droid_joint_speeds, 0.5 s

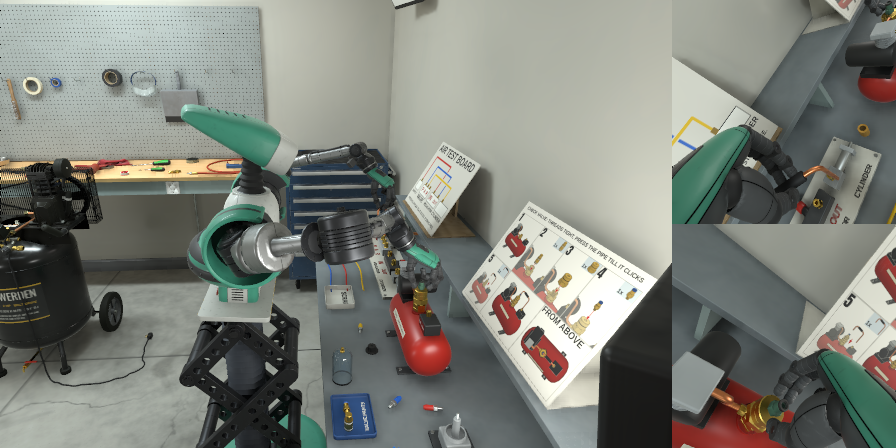R joints 122 40 -116 118 -112 68 -93, 485 -92 226, -1 1 -100, 100 -7 -1, 24, tips 15 27 125, 23 67 125, 6 66 125, -10 40 62, -21 39 56. L joints 84 91 -64 113 101 -68 -7, 443 350 302, 1 0 -100, -87 50 -1, 8, tips 16 -34 124, 24 -58 126, 6 -58 125, -10 -43 56, -22 -42 51. Torso joints 299. Base. Camera 184 -1119 818, 6 93 -37, 100 -6 0

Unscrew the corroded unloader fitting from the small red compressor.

[-0.17, -0.73, 0.07, -0.84, 0.75, 1.08, 1.70, 0.75, 0.000, 0.000, 0.000, 0.000, 0.000, 0.000, 0.002, 0.002, 0.000, 0.000, 0.000, 0.003, -0.001, -0.001, 0.004, 0.00, 0.00, 0.00, 0.00, 0.00, 0.00, 0.00, 1.00, 0.000, 0.000, 0.000, 0.000, 0.000, 0.000, 0.000, 0.000, 0.000, 0.000, 0.000, 0.000, 0.000, 0.000, 0.000, 0.000, 0.000, 0.000, 0.000]
